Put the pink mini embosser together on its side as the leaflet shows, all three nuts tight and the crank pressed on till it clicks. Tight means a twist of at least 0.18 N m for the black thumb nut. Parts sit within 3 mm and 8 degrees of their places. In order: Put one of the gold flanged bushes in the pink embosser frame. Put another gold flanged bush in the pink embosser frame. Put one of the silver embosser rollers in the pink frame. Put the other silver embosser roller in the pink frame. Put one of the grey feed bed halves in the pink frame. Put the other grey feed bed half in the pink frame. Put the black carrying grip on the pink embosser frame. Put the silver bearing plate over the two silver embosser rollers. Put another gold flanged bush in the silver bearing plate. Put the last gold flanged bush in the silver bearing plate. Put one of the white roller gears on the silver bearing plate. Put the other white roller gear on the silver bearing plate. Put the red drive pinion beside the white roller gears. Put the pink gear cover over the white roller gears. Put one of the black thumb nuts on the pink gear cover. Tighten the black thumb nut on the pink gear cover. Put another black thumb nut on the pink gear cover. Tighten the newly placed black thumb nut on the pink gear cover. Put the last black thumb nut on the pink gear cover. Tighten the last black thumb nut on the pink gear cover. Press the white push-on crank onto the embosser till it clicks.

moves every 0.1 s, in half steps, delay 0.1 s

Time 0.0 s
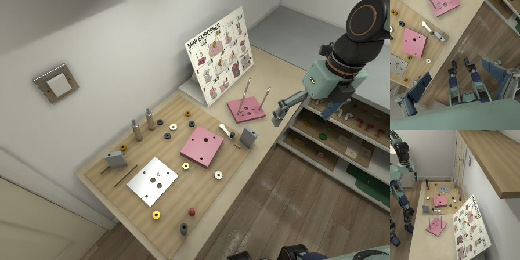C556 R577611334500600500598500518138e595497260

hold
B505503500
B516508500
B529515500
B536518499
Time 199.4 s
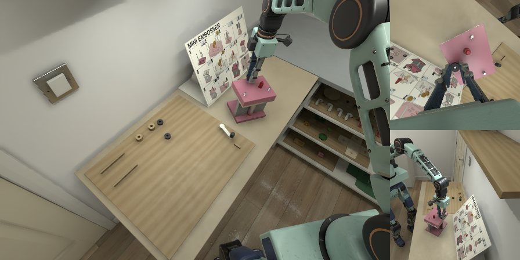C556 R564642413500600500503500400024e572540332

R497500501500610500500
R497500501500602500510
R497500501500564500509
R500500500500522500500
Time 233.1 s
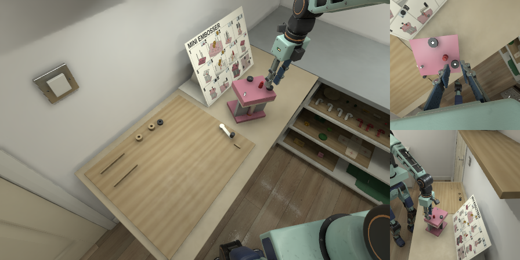C556 R582637400500600501584500554033e595526324

R500514500502386501500
R500516500502386501500
R500516500501388498500
R499514502501396498500
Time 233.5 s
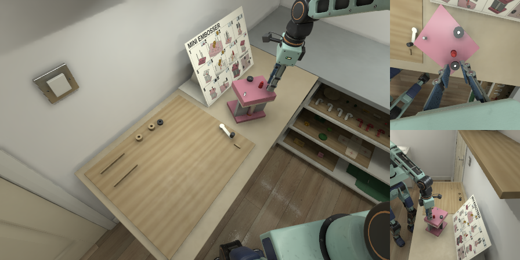C556 R582640400499600501514499599033e604529325

R498510499500412500467
R500506500500448500500
hold
hold
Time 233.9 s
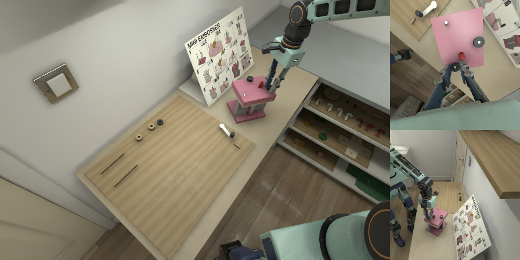C556 R582642400500600501462499592025e608532326

hold
hold
hold
hold
R499502502500546500500
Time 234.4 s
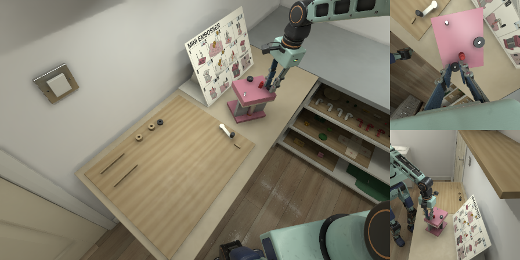C556 R582642400500600501462500593024e608532326

R500502500500594500500
R500502500500610500500
R500502500499610502500
R500502500499610502500
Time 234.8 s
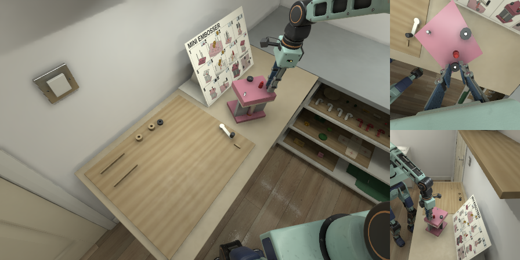C556 R582642400500600501516499599024e603530326

R500502500500610500500
R498502499500612500500e472494498
R499502497499610502500
R499502497499610502500
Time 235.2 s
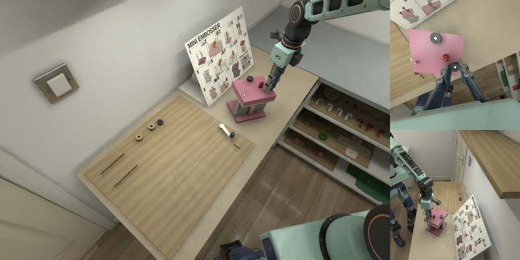C556 R582642401500600501584499554024e596528325

R499502497499608502500
R499502497499610502500
R499502497499612502500
R499502497499610502500
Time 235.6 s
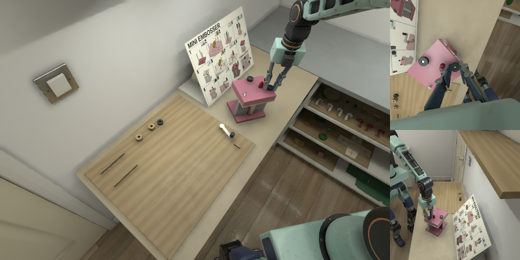C556 R582642401500600501597500474024e589527325

R498502499499608502500
R498502499499610502500
R498502499499612502500
R498502499500612500500
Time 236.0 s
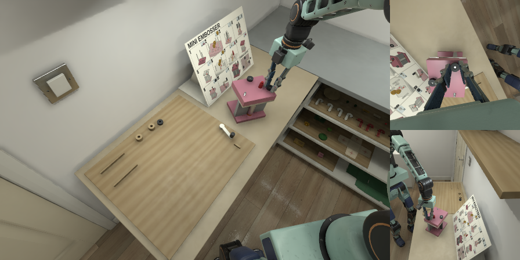C556 R582642401500600501546501411024e582527325

R498502499500610500500
R498502499500608500500
R498502499500602500510
R497500501500564500509
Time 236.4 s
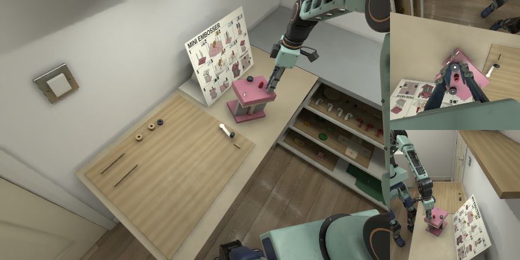C556 R582642400500600501464501407024e575528324

R500500500500522500500
hold
hold
hold
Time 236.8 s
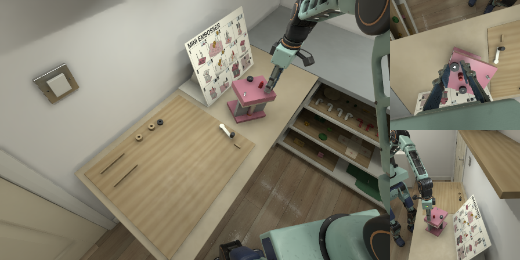C556 R582642400500600501439500421033e572529324

R500492500500458500500
R500484500500416500500e532488495
R502480501500396500500e539486495
R502480501500390500500
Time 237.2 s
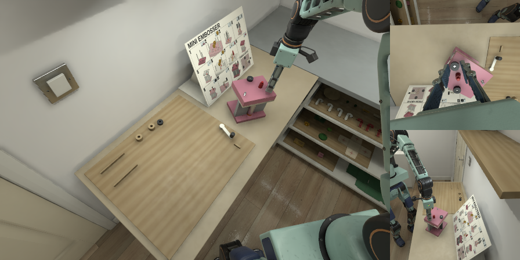C556 R582640400500600501466501406033e576527324

R499480502500386500500
R498482499500384500500
R500490500500386500500
R500496500500386500500
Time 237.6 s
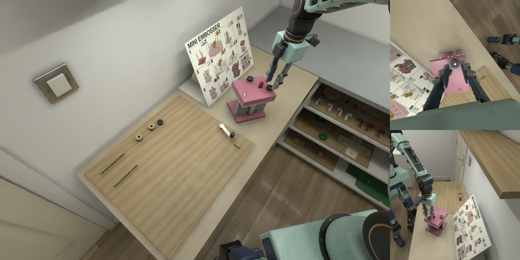C556 R582636400500600501549501413033e583525323

R500500500500384500500
R500500500500384500500
R500502500500384500500
R500504500500386500500
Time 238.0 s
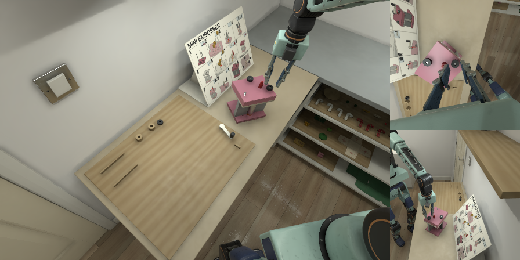C556 R582635400500600501598501482033e590525323

R500508500500388500500
R500512500500386500500
R500516500500384500500
R500516500500386500500
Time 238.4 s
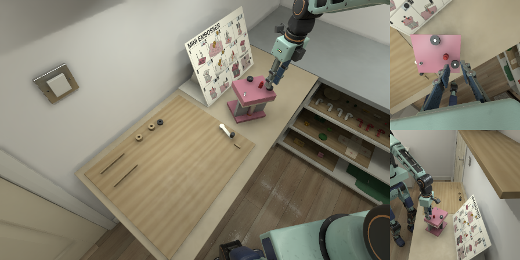C556 R582637400500600501578500563033e597526324

R500514500500386500500
R500516500502388501500
R500514500503398499500e535516504
R500512500501414498467
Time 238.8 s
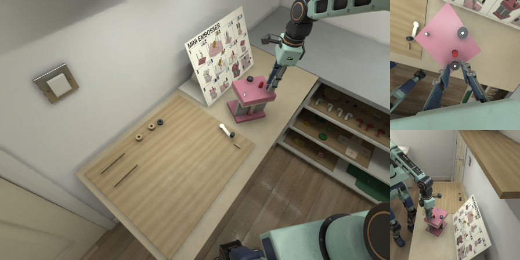C556 R582640401499600501503500600033e604530326

R500506500500448500500
hold
hold
hold
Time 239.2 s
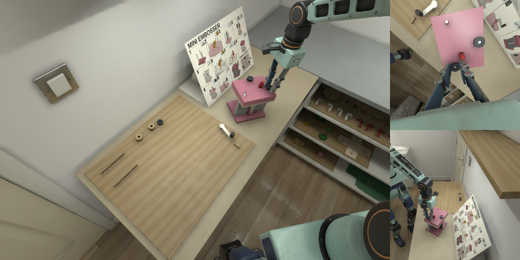C556 R582642400500600501462499592025e608532326

hold
hold
hold
R500500500500546500500
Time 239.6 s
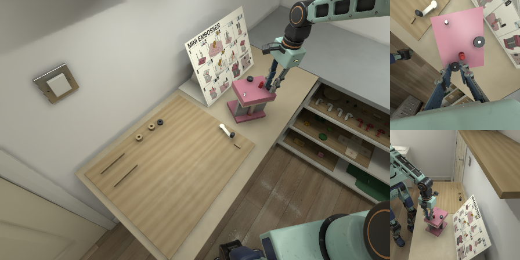C556 R582642400500600501462499593024e608532326

R500500500500592500500
R500500500500608500500
R500500500500610500500
R500500500500610500500
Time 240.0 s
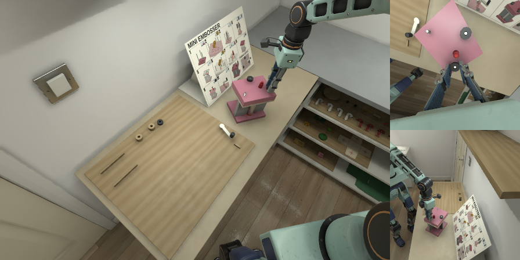C556 R582642400499600501516499599024e603530326

R500500500498610499500
R500500500498612499500
R500500500499610502500
R500500500499610502500
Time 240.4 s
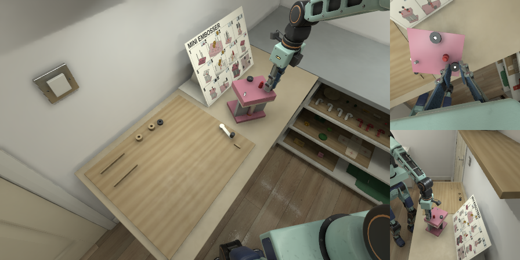C556 R582642400500600501584500554024e595528325

R500500500500610500500
R500500500498610499500
R500500500499610502500
R501500498500610500500
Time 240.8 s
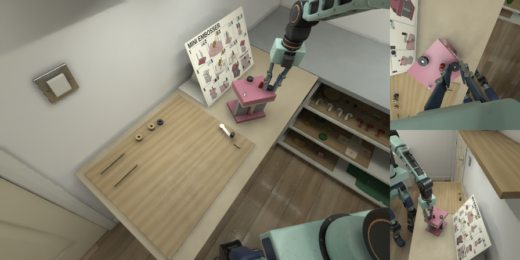C556 R582642400500600501596500474024e588527325

R501500498500610500500e476500501
R501500498500610500500
R501500498500610500500
R501500498500610500500
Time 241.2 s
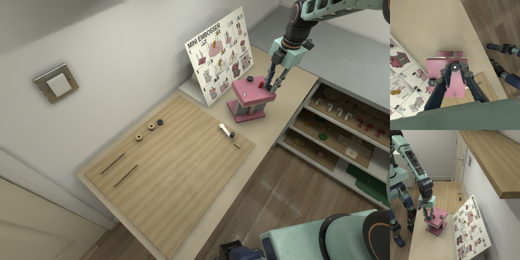C556 R582642400500600501545501411024e582527325

R501500498500612500500
R501500498500612500500
R503500499500604500510
R503500499500562500509
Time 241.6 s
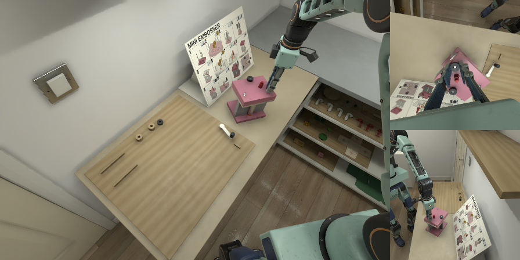C556 R582642400500600501464501407024e575528325

R501500498500522500500
hold
hold
hold
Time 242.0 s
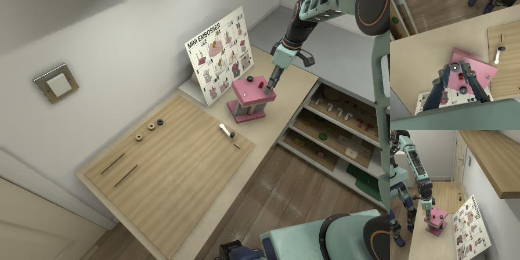C556 R582642400499600501439500421033e572529324

R500490500500458500500
R499482502500414500500
R501478503500396500500
R500480500500390500500
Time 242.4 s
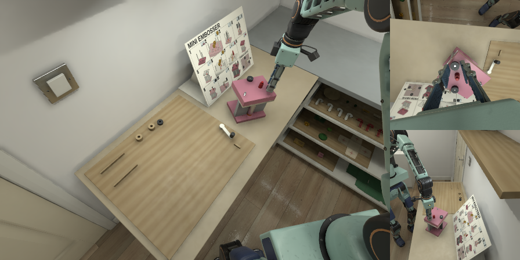C556 R582640400500600501476501403033e575527324

R500480500500386500500
R500482500500386500500
R500490500500386500500
R500496500500386500500
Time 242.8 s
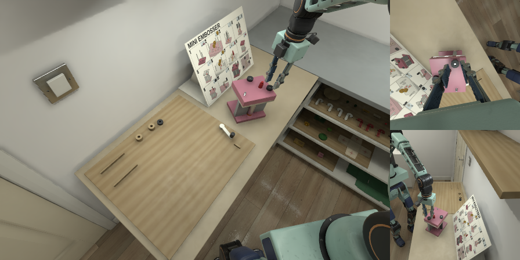C556 R582636401500600501558501418033e582525323

R498500499500384500500
R498500499500384500500
R500502500500386500500
R500504500500386500500
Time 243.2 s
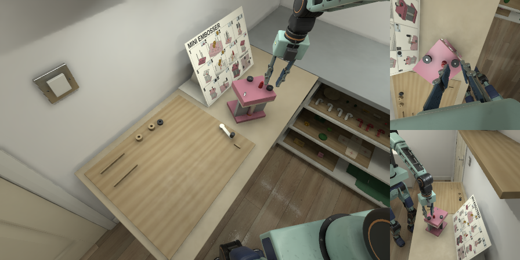C556 R582635400500600501600500492033e588524323

R500508500500384500500
R500512500500386500500
R498516499500386500500e539514507
R498516499500386500500
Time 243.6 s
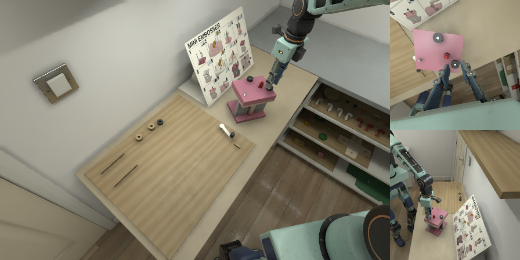C556 R582637400500600501570500571033e595526324

R500516500500386500500
R500516500500388500500
R499514502502398501500
R499512502502412501467
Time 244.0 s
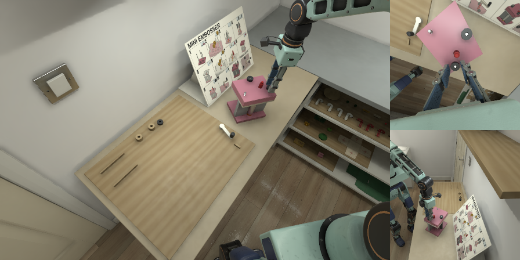C556 R582641400500600500493500600033e603530326

R500506500500448500500
R500502500
hold
hold
